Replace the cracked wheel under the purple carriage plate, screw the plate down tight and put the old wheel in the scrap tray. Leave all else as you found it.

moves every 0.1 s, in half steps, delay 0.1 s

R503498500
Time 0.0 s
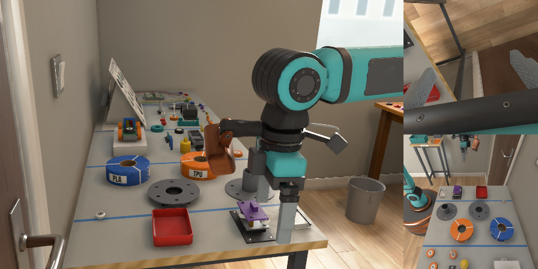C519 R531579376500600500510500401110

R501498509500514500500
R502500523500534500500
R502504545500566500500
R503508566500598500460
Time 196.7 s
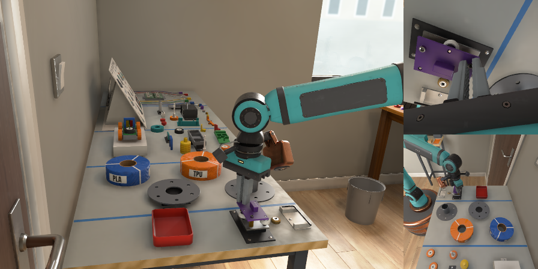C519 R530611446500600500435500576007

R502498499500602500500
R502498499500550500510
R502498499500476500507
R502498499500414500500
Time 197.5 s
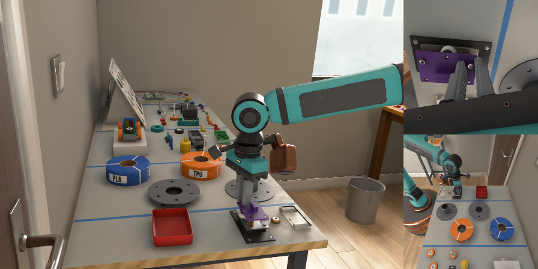C519 R530611446500600500450500586014

R502498499500350500500
R502498499500352500500
R502496499500350500500
R502496499500352500500
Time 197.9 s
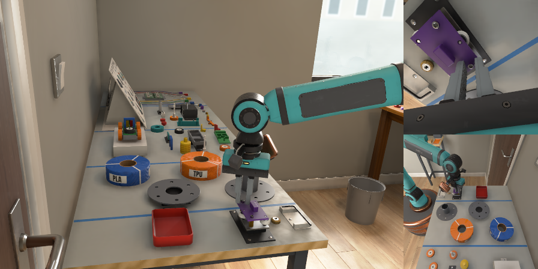C519 R530611446500600500401500510014

R502498499500350500500
R502498499500352500500
R502498499500350500500
R503498500498352501500
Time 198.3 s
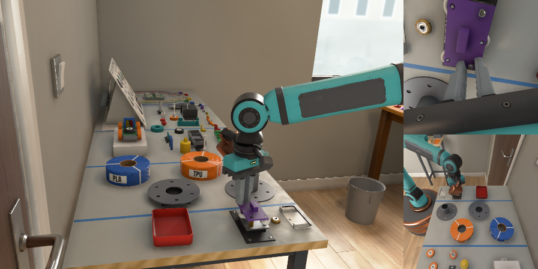C519 R530611446501600500426501433014

R503498500498350501500
R503498500498352501500
R502496499500350500500
R502496499500352500500
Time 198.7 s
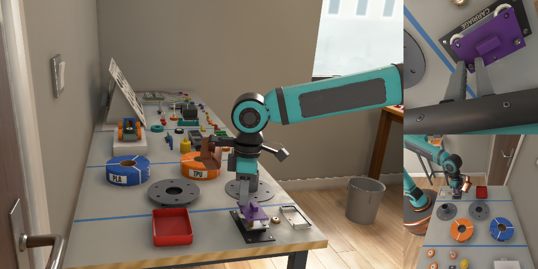C519 R530611446500600500500500400014

R502498499500352500500
R502498499500352500500
R502498499500350500500
R502498499499350498500
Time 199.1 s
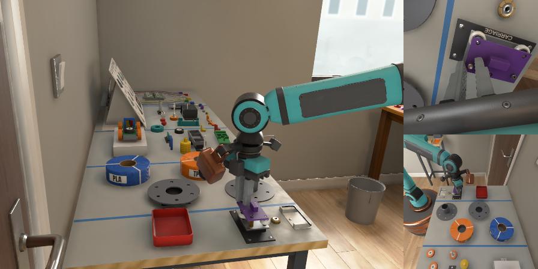C519 R530611446500600501574500433014

R503498500499350498500
R503498500499352498500
R503498500500352500500
R502496499500352500500
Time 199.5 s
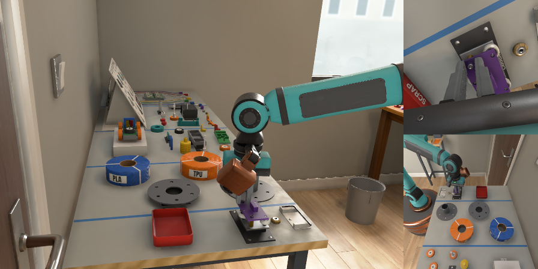C519 R530611446500600500600500500014

R502498499500350500500
R502498499499358498500
R502498499499398498500
R502498499500442500500
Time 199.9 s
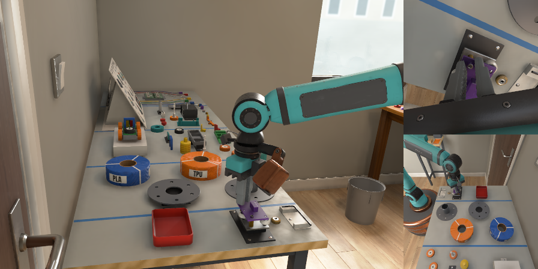C519 R530611446500600500559500581014

R502498499500478500500
hold
hold
hold
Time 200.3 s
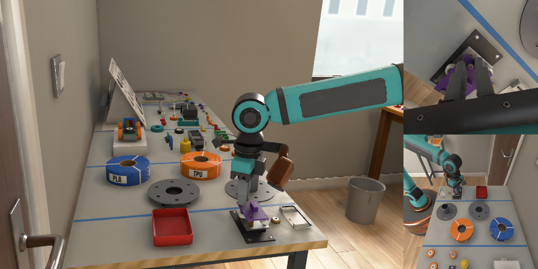C519 R530611446500600500537500593014

R502496499500546500486
R502496499500594500500
R503498500500630500500
R503498500501644502500
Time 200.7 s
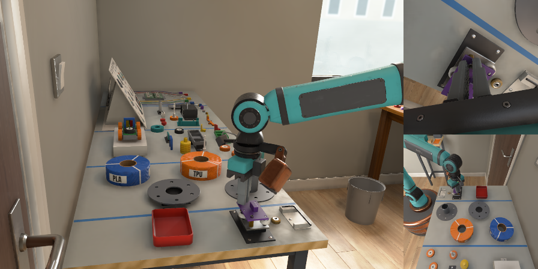C519 R530611446500600500562500578007

R503498500501648502500
R503498500501650502500
R503498500500648500500
R503498500500648500500
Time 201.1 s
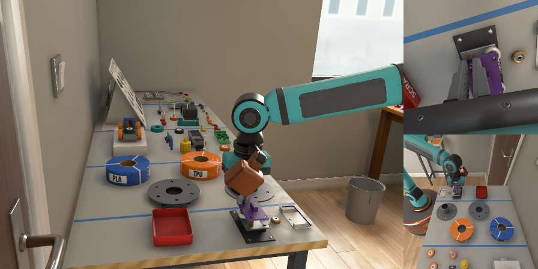C519 R530611446500600500600500507007

R503498500500648500500
R503498500500650500500
R503498500500650500500
R503498500502650499500
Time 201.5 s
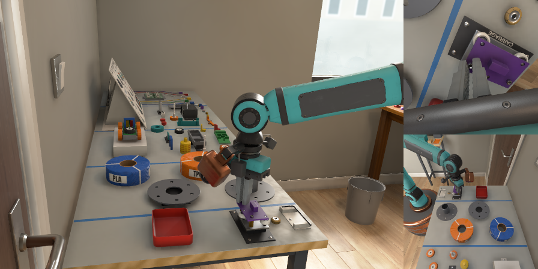C519 R530611446500600500572500431007

R503498500502648499500
R503498500503648500500
R504498499503648500500
R504498499503650500500
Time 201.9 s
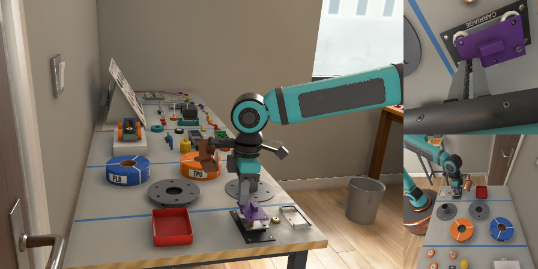C519 R529611446500600500497500400007

R504498499500650500500
R504498499500650500500
R504498499500648500500
R504498499499648498500
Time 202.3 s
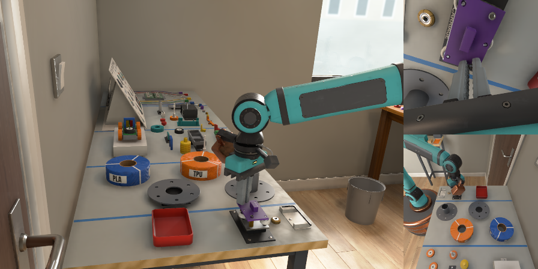C519 R530611446499600500431500428007

R504498499499648498500
R504498499499650498500
R503498498500650497500
R503498498500650497500
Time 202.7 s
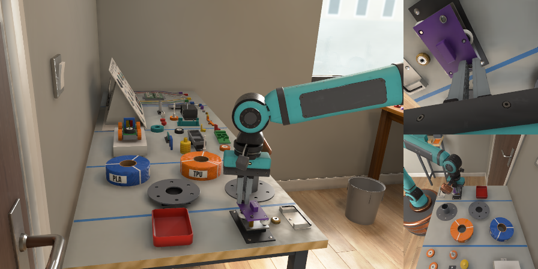C519 R530611446499600500401499514007

R502498499500648500500
R502498499500648500500
R502498499500648500500
R502498499500642500500
